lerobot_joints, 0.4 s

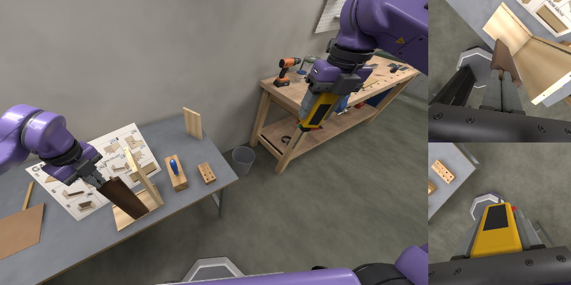R joints 149 57 62 99 -4 -138 -81, 433 -291 520, 1 0 -100, -12 -99 0, 46. L joints 148 83 49 129 62 123 63, 371 320 354, 0 0 -100, 88 -48 0, 6. Torso joints 827. Base. Camera 130 -6 761, 67 -5 -74, -8 -100 0
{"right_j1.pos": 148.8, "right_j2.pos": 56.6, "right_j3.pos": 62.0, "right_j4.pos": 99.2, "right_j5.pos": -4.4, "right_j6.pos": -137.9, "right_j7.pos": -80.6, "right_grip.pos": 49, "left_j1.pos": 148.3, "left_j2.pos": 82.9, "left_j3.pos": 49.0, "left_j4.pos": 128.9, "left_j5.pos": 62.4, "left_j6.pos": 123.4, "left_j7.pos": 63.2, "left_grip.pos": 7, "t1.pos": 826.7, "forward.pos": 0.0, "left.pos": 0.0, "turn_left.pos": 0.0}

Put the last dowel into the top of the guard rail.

{"right_j1.pos": 148.9, "right_j2.pos": 56.4, "right_j3.pos": 62.0, "right_j4.pos": 99.0, "right_j5.pos": -4.3, "right_j6.pos": -137.9, "right_j7.pos": -80.6, "right_grip.pos": 38, "left_j1.pos": 147.8, "left_j2.pos": 83.2, "left_j3.pos": 48.6, "left_j4.pos": 129.1, "left_j5.pos": 62.2, "left_j6.pos": 122.6, "left_j7.pos": 63.7, "left_grip.pos": 0, "t1.pos": 826.7, "forward.pos": 0.0, "left.pos": 0.0, "turn_left.pos": 0.0}
